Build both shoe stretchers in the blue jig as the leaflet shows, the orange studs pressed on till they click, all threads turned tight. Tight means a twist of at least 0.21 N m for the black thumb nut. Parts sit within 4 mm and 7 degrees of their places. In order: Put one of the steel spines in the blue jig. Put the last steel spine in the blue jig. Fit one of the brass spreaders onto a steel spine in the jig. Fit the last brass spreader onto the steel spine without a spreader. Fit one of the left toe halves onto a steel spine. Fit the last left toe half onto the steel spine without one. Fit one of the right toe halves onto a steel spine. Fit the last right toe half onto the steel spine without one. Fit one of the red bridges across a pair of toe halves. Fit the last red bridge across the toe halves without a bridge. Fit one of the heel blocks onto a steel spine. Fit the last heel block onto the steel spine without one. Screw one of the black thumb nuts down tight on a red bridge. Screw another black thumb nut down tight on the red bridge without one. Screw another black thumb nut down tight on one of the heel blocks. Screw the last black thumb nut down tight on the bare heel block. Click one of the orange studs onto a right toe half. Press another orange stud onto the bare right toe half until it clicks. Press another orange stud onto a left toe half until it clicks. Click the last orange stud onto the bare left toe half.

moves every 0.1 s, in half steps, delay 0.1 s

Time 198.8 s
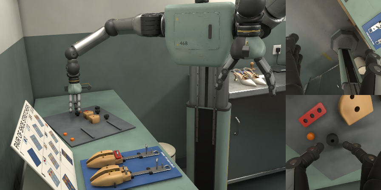C517 R398630634501600495512494401037t500472645i523600631m500526646r477599633e455521665 L572557446501600500411501545126t500576645i523426647m500426647r477426647e638468476

Ri500503497r500503497
Rt500493502i500501499m500507502r500498501
Rt500478505i500492506m500521504r500489508
Rt500462503i500485510m500538503r500482512
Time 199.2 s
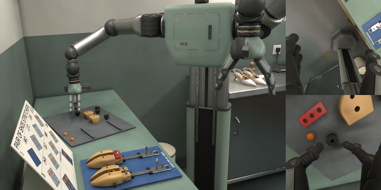C517 R398630634501600495512494401048t500466647i523596635m500533649r477595635e455521665 L572557446501600500411501545126t500576645i523426647m500426647r477426647e638468476

Rt500462499i500480511m500539498r500479511
Rt500469495i500485507m500527496
Rt500481495m500516496
Rt500490497i500496501r500498500
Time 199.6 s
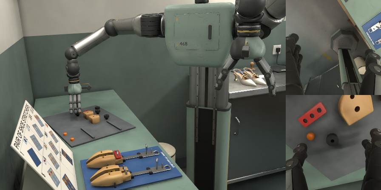C517 R398630633501600495512494401123t500429646i523575646m500570647r477574647e455521665 L572557446501600500411501545126t500576645i523426647m500426647r477426647e638468476

Ri500499500m500504499
hold
R503496501t500501500i500498500m500498500r500498500
R503484501t500505500i500495500m500495500r500495500
